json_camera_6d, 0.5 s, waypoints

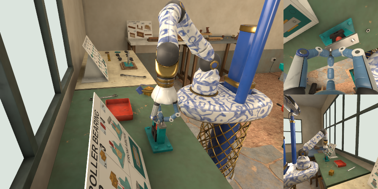R 78 99 655, -1 89 45, 71 -31 63, 8, tips 0 -12 131, 11 5 132, -10 6 132. Base. Camera 508, 2 -89 -46
{"arm": {"position": [0.078, 0.099, 0.655], "rotation": [-0.704, -0.327, 0.630, 0.710, -0.311, 0.632], "gripper": 0.008, "thumb": [0.000, -0.012, 0.131], "index": [0.011, 0.005, 0.132], "middle": [-0.010, 0.006, 0.132]}, "base": [0.000, 0.000, 0.000]}

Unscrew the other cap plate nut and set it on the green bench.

{"arm": {"position": [0.078, 0.094, 0.650], "rotation": [-0.671, -0.340, 0.658, 0.741, -0.296, 0.603], "gripper": 0.000, "thumb": [0.000, -0.009, 0.129], "index": [0.005, 0.002, 0.128], "middle": [-0.005, 0.003, 0.128]}, "base": [0.001, 0.000, -0.001]}
